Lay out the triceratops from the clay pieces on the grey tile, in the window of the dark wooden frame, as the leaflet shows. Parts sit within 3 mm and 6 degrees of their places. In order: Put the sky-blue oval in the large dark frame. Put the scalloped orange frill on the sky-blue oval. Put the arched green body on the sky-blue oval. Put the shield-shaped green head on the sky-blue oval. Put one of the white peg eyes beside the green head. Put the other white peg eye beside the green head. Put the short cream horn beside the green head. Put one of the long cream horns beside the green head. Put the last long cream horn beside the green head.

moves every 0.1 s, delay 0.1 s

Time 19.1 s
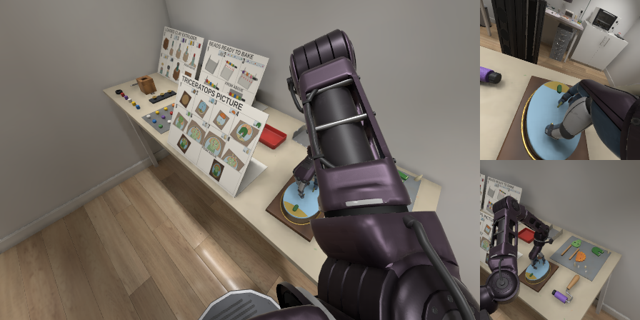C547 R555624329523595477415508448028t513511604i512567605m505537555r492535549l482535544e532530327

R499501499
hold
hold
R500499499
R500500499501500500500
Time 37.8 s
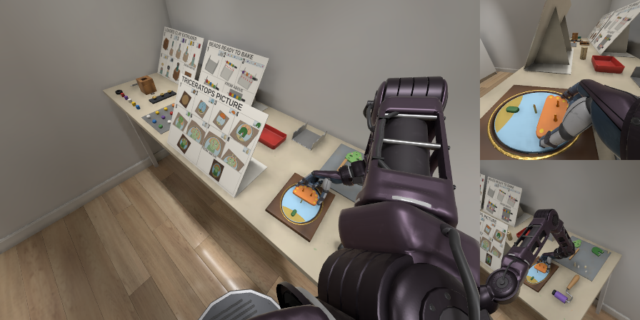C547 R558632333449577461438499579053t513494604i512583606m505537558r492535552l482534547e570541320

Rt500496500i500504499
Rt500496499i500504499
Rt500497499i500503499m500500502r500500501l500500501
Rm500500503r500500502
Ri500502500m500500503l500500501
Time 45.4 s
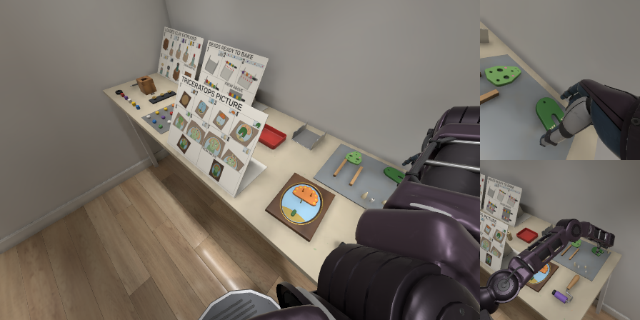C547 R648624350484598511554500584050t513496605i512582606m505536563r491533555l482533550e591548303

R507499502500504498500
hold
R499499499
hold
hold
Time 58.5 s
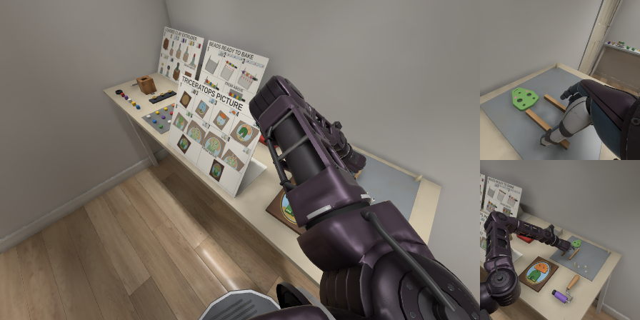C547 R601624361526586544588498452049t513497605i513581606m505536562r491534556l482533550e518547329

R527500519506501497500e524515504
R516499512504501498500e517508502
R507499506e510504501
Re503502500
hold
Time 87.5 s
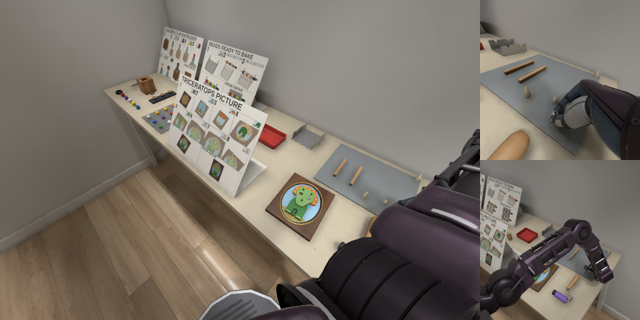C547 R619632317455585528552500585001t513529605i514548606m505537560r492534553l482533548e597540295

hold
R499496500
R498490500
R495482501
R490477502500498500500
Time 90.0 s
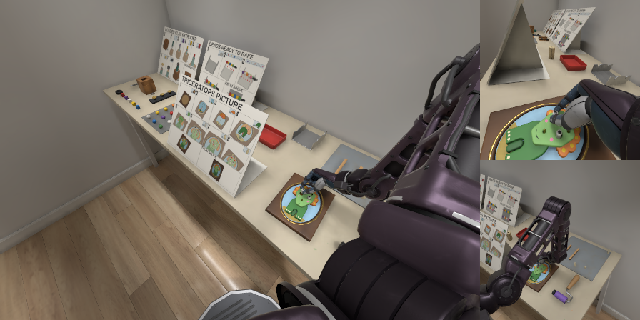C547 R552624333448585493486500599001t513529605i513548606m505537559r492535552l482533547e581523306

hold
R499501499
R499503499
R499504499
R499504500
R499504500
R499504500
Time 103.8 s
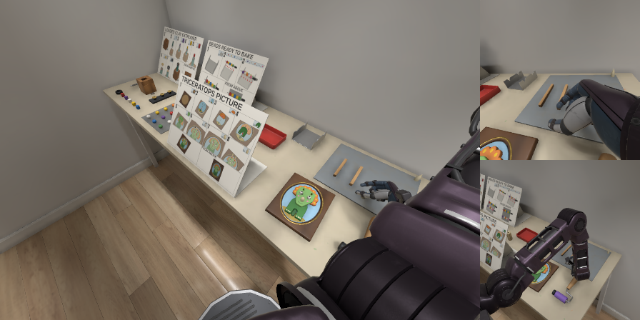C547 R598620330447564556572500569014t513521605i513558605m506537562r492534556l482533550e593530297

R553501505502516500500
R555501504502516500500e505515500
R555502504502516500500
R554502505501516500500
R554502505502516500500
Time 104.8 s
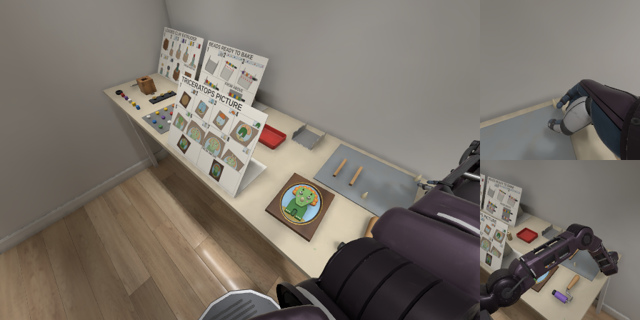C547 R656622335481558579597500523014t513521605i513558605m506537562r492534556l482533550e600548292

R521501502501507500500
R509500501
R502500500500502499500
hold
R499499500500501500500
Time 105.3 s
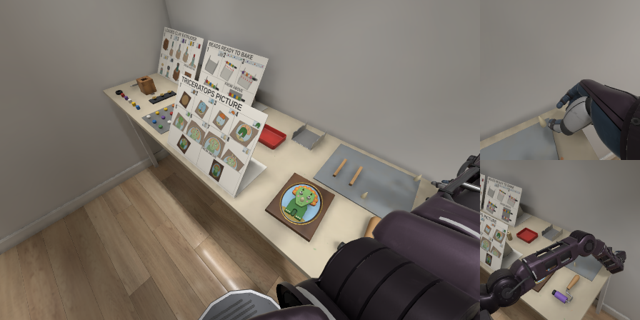C547 R664622336487557581599500515014t513521605i513558605m506537562r492534556l482533550e601551290

R499499500
hold
R498501502
R498502505
R497506511
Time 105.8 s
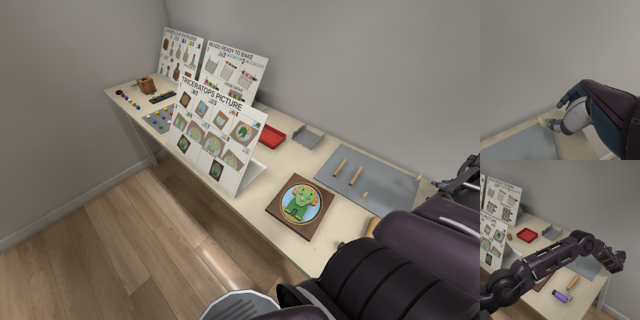C547 R664622337488557581599500514014t513521605i513558605m506537562r492534556l482533550e601551290

R496509518
R496512522
R496513523
R497513519
R497512513
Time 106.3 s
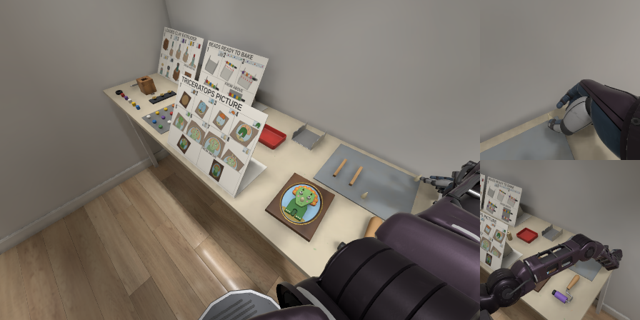C547 R663628346488557581599500514014t513521605i513558605m506537562r492534556l482533550e602558288

R498509506
R498506502
R498503500
R498501500
hold
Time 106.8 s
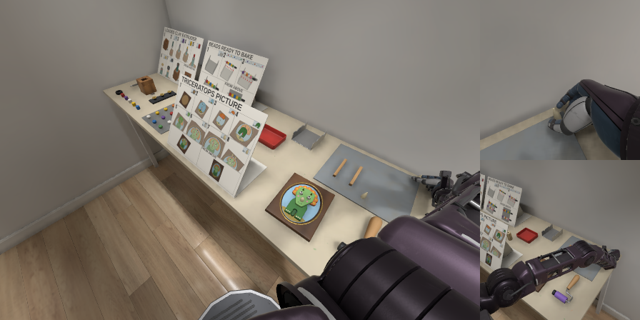C547 R663632349488557581599500514014t513521605i513558605m506537562r492534556l482533550e602563287

hold
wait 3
R498498499
hold
hold
hold
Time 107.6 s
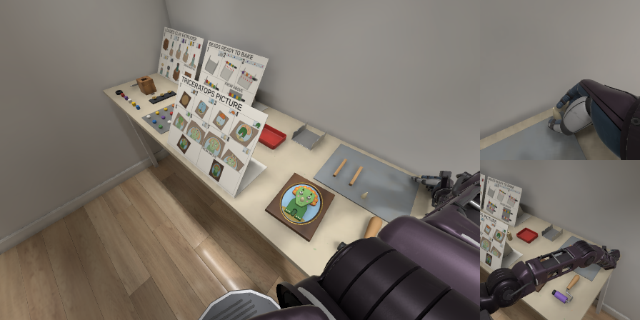C547 R663632349488557581599500514014t513521605i513558605m506537562r492534556l482533550e602562287

R498499500t500506500i500495500
hold
Ri500494500
Rt500505500i501494500
Rt500505500i501494500
Rt500505500i501494500
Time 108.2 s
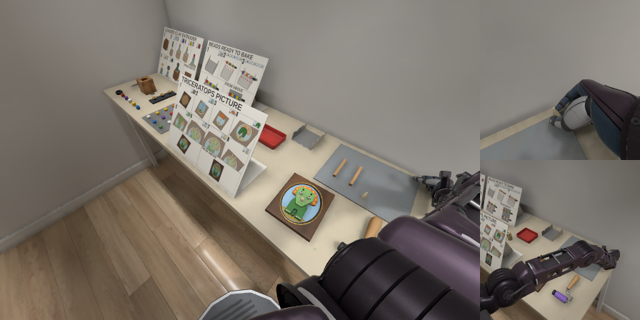C547 R663632349488557581599500514002t513528605i513550606m506537562r492534556l482533550e602562287

Rt500502499i500497499
Rt500503498i500496498m500500498r500500498l501500499
hold
Rm500500497r500500498l500500498
Rr499501498
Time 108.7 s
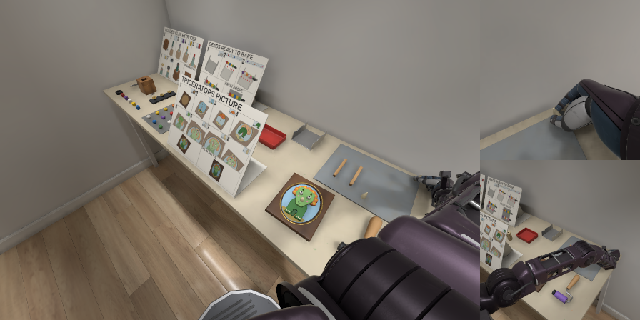C547 R663632349488557581599500514001t513528604i513548605m506537561r492534554l483533549e602562287

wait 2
R498494500
R497488499
R491481499500497500500
R483480498500493500500
R471484497500488500500
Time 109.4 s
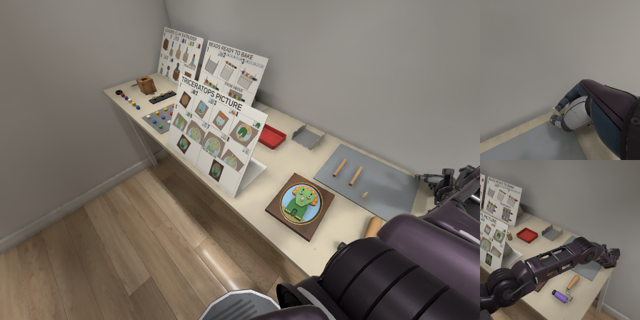C547 R661627349486557581599500517001t513528604i513548605m506537559r491535552l482533548e601555290

R461490496500484500500
R454495495500481500500
R452497495500479500500
R451498495500478500500e493489508
R451497495500478500500e493491509
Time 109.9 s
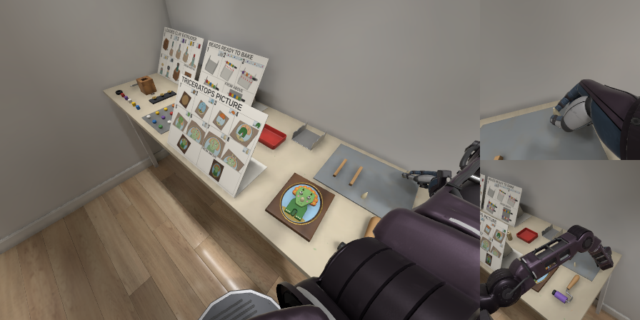C547 R643623347466557575591500541001t512528604i513548605m506537559r491535552l482533548e599546293

R450498495500478500500e495492506
R450497496500478500500
R451497496500479500500
R451498496500479501500
R451498496500478501500
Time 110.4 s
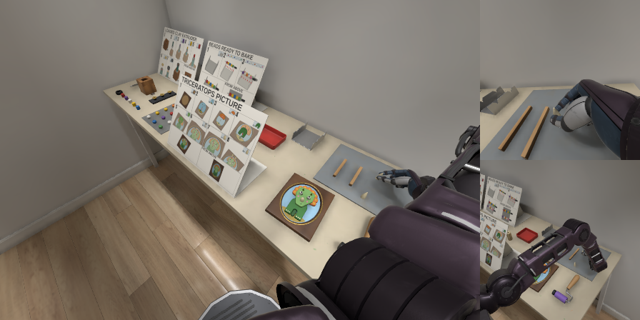C547 R618622344443558558571499571001t512528604i513548605m506537559r491535552l482533548e596541297

R451497496500478500500
R450497496500479500500e497492501
R449497496500479500500e498492500
R450497496500478500500
R451497496500478500500
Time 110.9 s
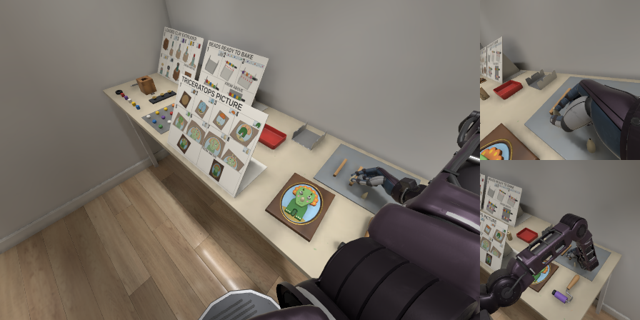C547 R590621341425557532539500592001t512528604i513548605m506537559r491535552l482533548e593535299

R450498496500478500500
R450498497500479500500
R449498497500479500500
R451498496500479500500
R457500497500481500500
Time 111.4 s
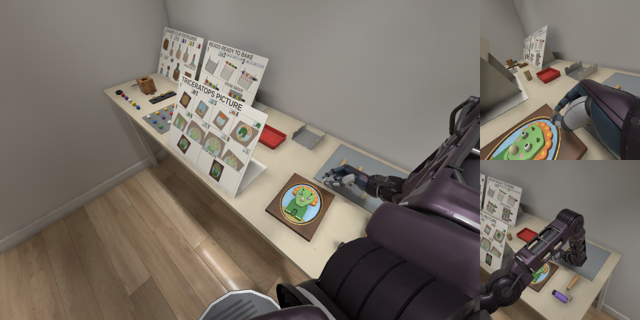C547 R568620338418557506507500600001t512528604i513548605m506537559r491535552l482533548e591533301

R466503498500486500500
R479506498500491500500
R490506499t501503499m500500499
R497504500
hold
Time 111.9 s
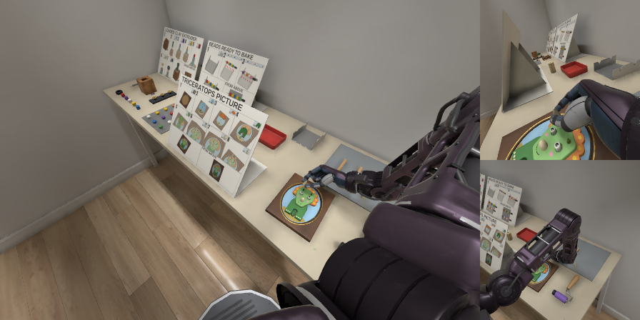C547 R554622337419557489486500599001t513528604i513548605m506537559r491535552l482533548e590535303

hold
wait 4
R500500499
hold
hold
hold
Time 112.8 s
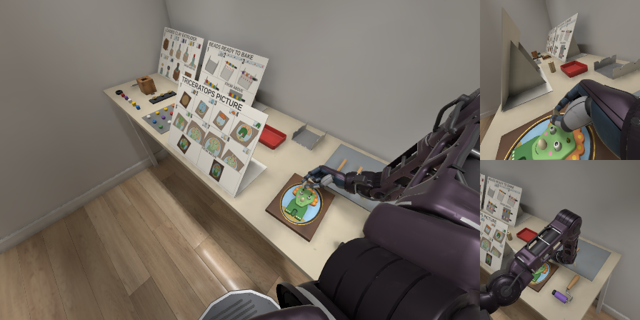C547 R554622337419557489486500599002t513528604i513548605m506537558r491535552l482533548e590536303

hold
R500501500
R501502499
R502503499500499500500
R502503499
R500504500
R499504499
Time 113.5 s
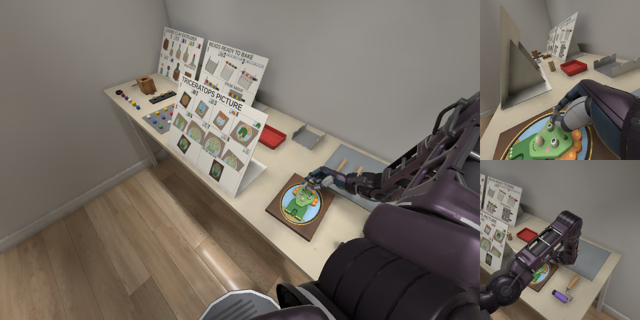C547 R555624337419557488485500599002t513528604i513548605m506537558r491535552l482533548e590537303

R499505499
R499504499
R499504500
hold
hold
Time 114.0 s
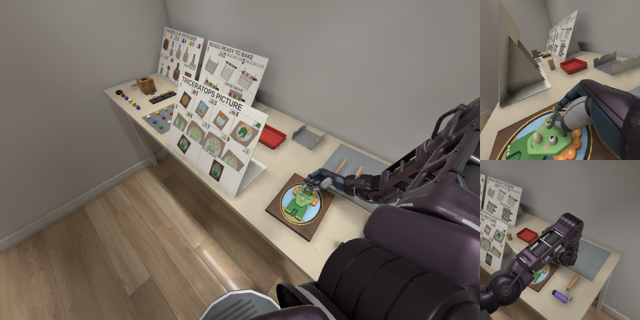C547 R555626337419557488485500599002t513528604i513548605m506537558r491535552l482533548e592540302

hold
Rt500503500i500498500
Rt500501500i500499500
Rt500499500i500501500
Rt500496500i500503500
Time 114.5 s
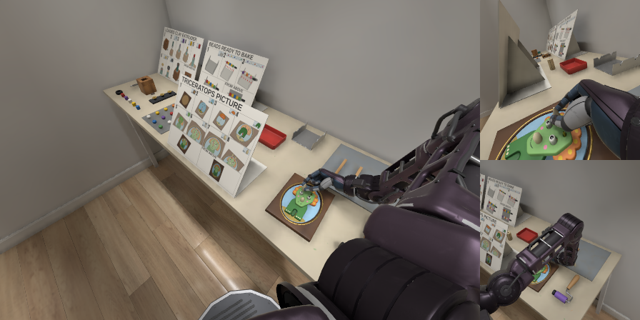C547 R555626337419557488485500599002t513528604i513549606m506537558r491535552l482533548e592540302

Rt500495500i499505500
Ri499506500
Rt500499500m500500502r500500501l500500501
Rt500499500m500499503r500500502
Rr500499502l500500501
Rm500500502r500500501l501500501
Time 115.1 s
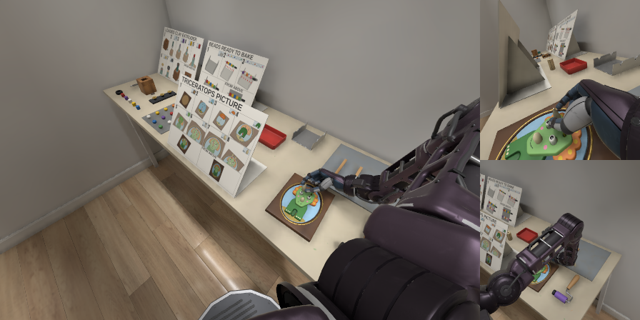C547 R555626337419557488485500599010t513523604i512556606m506536562r491534554l482533549e592540302

Rr500500501l501500501
hold
Rl500500501
hold
R499497499
R499492499
R503485499500501499500
R509479498500502499500
R521481496500505500500t500498500i500502500
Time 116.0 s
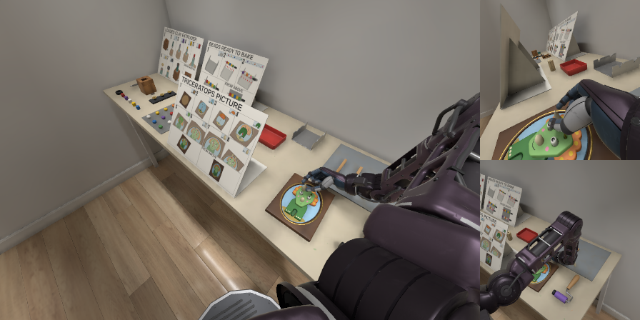C547 R555623336419557488486500599011t513523604i512556606m506537562r491534555l482533550e590536303

R536490493500509500500
R549498491500512500500
R555502490500513500500
R556504489500513501500
R556505489500514500500
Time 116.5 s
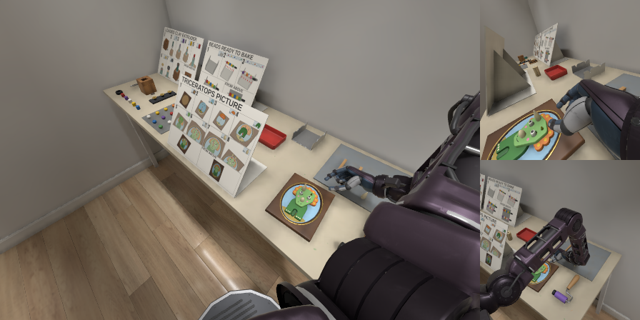C547 R574619334418558501501500600013t513521604i512558606m506537562r491534555l482533550e590533301

R557505489500514500500e517518483
R556504489500514500500e518520481
R556504489500514500500e517522481
R554504489500514500500e517522478
R545504491500512500500e514520480
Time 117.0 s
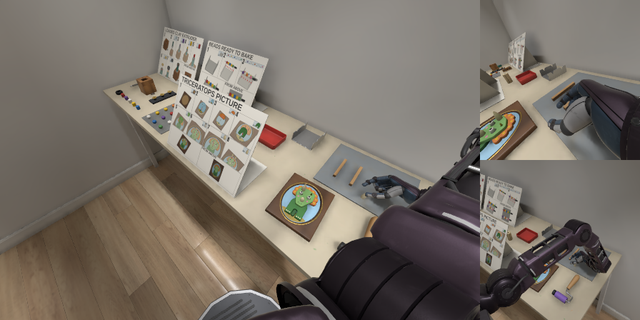C547 R606621328421558521527500596013t513521604i512558606m506537562r491534555l482533550e599544292

R531503495500509500500e509515486
R517502498499506499500
R506501500
hold
hold
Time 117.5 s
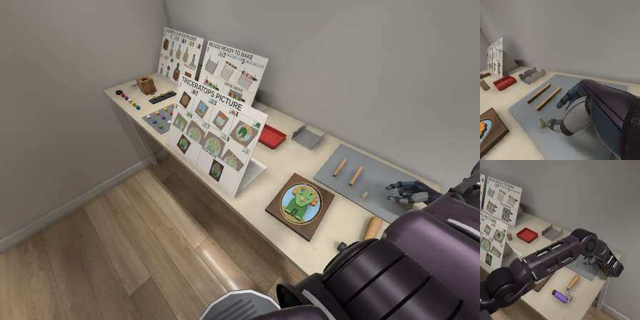C547 R618622327424558530537501593013t513521604i512558606m506537562r491534555l482533550e602547288

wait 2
R496501501501500500500
R492504502
R485508505501499501500
R480511507e497502504
R477513508e497505507
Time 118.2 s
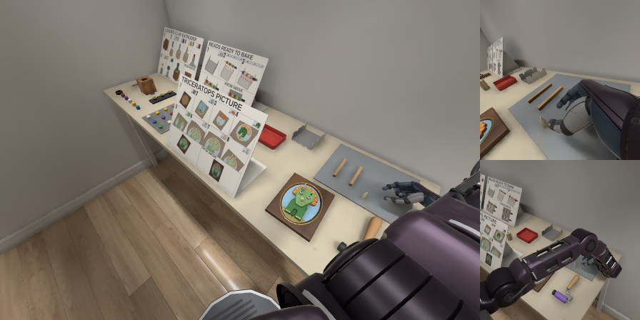C547 R614624328424557530537500593013t513521604i512558606m506537562r491534555l482533550e601548289

R478514508
R482513506
R489511504
R495509501
R498506501
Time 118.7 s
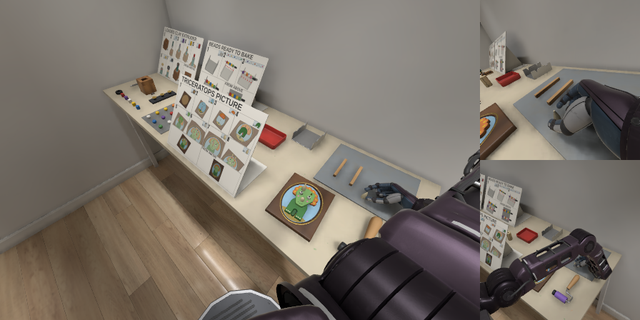C547 R606630331423557530537500593013t513521604i512558606m506537562r491534555l482533550e601550290

hold
hold
hold
Rt500505500i500494500
hold
Rt500505500i501493500
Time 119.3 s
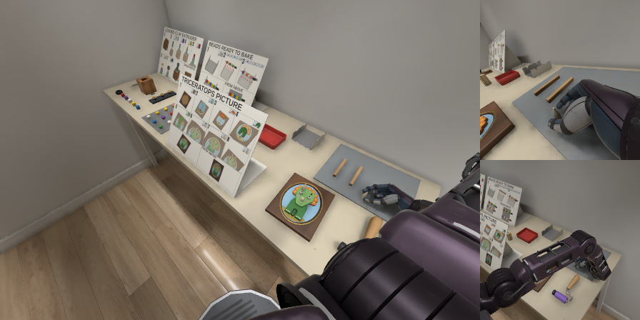C547 R606632331423557530536500593008t513524604i513554606m506537562r491534555l482533550e601551289

Rt500504500i501493500
Rt500504500i501494500
Rt500504500i501493499
Rt500501500i500496499
Rt500503499i500496498m500500499r500500499l500500499
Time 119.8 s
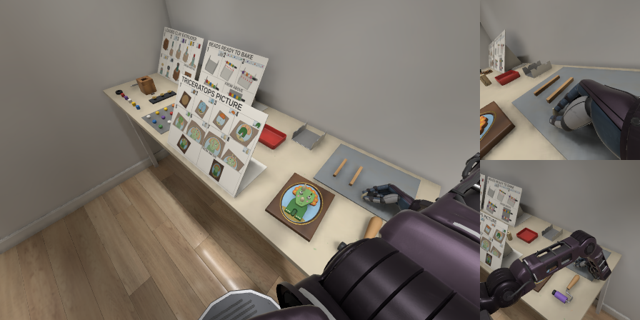C547 R606632331423557530536500593002t513527605i514547606m506537562r491534555l482533550e601551290

Rm500500498r500500498l500500498
hold
Rt500503499m500500498r500500498
hold
hold
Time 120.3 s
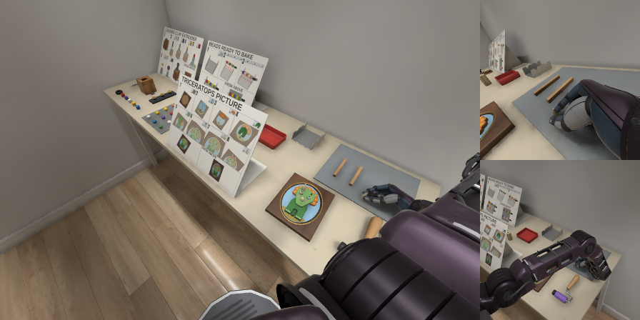C547 R606632331423557530536500593002t513527605i513547605m506537560r491534553l482533548e601551290

R499495499
R497489499e496492507
R491482500500498500500e493485511
R481480501500496500500
R466482502501493500500
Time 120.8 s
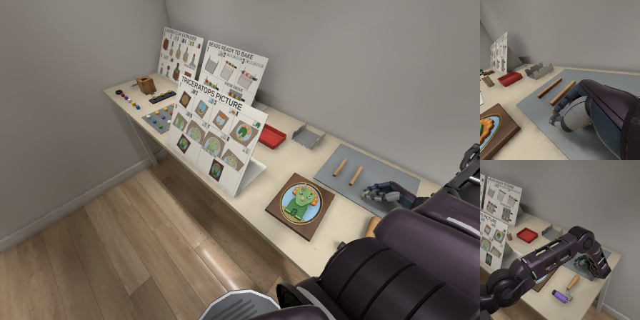C547 R603626331423557528534500594002t513527604i513547605m506537559r491534552l482533548e599545293

R454487501500490500500
R445490501500488500500
R442492501500487500500
R441493502500487500500
R443493502500487500500
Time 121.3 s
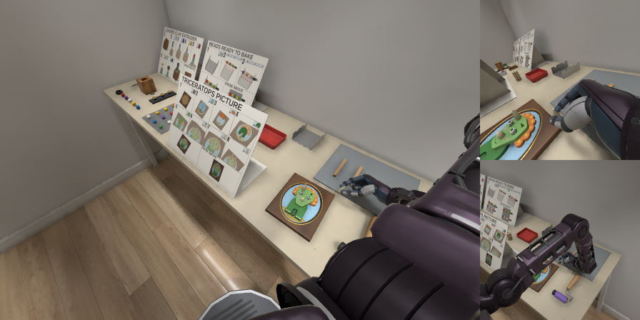C547 R580621331419557515518499598002t513527604i513547605m506537559r491534552l482533548e595536297

R452497501500489500500e491493509
R463501500500491500500e493500509
R477505500e498504504
R489505500500497500500
hold
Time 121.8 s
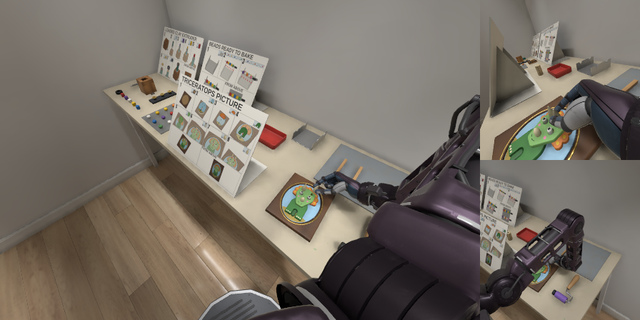C547 R561621332418557504504499600002t513527604i513547605m506537559r491534552l482533548e592533300

R499501500
hold
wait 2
R499500499
R499502500
R499503500
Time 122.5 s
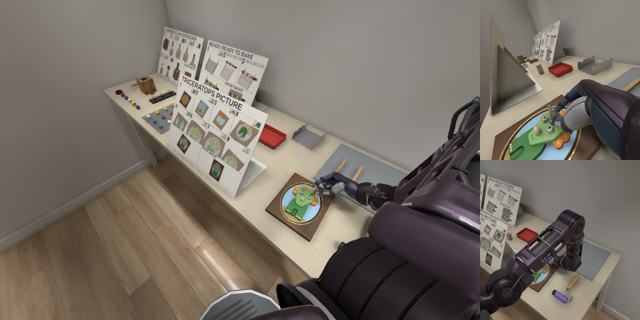C547 R561622332418557503503499600002t513527604i513547605m506537559r491534552l482533548e592534300

R499505500
R499505499
R499506499
R499505500
R499504500
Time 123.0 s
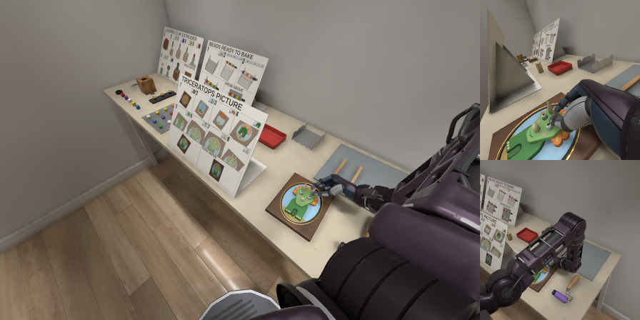C547 R561625332418557503503499600002t513527604i513547605m506537559r491534552l482533548e593537299

R499503500
hold
hold
hold
Rt500502500i500499500
Rt500499500i500499500
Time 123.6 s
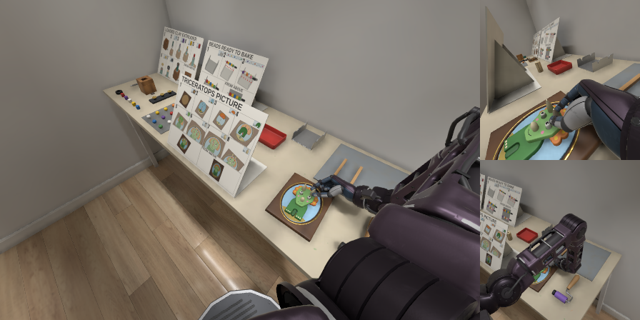C547 R561626332418557503503499600002t513527604i513547605m506537559r491534552l482533548e594538299

Rt500498500i500502500
Rt500496500i500504500
Rt500493500i499510500m500500501r500500501
Rt500497500i499508500m500500502r500500502l500500501
hold
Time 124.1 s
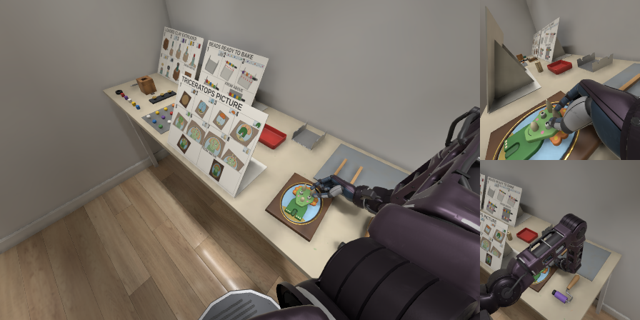C547 R561626332418557503503499600009t513522605i513552606m506537559r491534553l482533548e594538299

Rm500500502r500500502l501500501
Rl501500501
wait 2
R499495499
R499490499
R501482497
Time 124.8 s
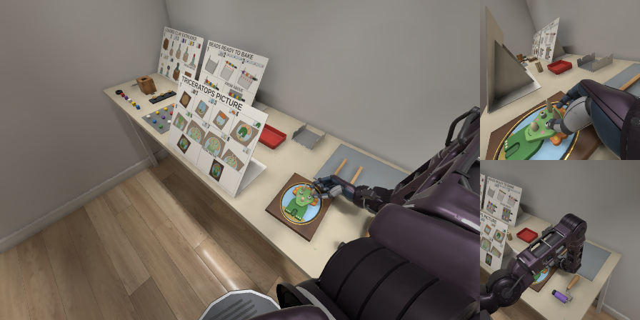C547 R561625332418557503503499600013t513521605i513557605m506537562r491534555l482533550e593537299

R505476492t500495500i500506500
R511473483t500485500i500515500
R517474474
R521478469e497485496
R521482467e504489490
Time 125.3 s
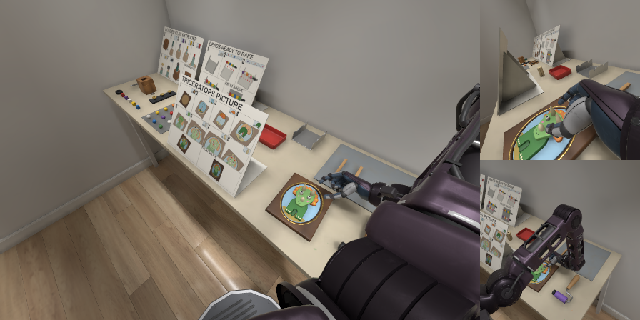C547 R566613324418558503503499600032t513509605i513570606m506537562r491534555l482533550e588526300

R517487474e505494491
R511492482e503498495
R505496491e501500498
hold
hold
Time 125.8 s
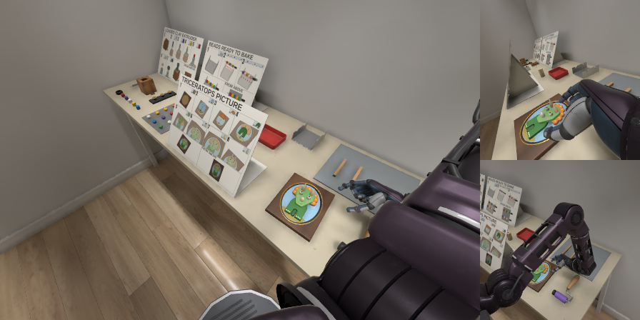C547 R573608314418557503503499600035t513506605i513572605m506537562r491534555l482533550e589524298

hold
hold
hold
hold
hold
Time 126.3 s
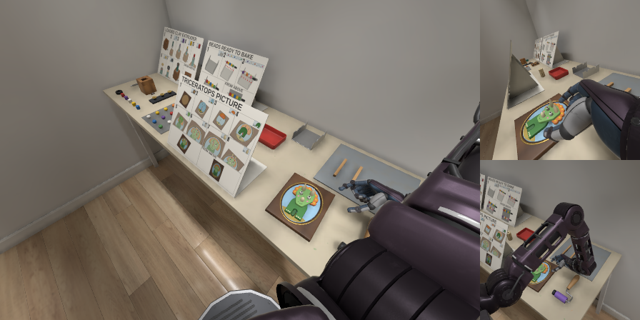C547 R573608314418557503503499600035t513506605i513572605m506537562r491534555l482533550e589524298

hold
hold
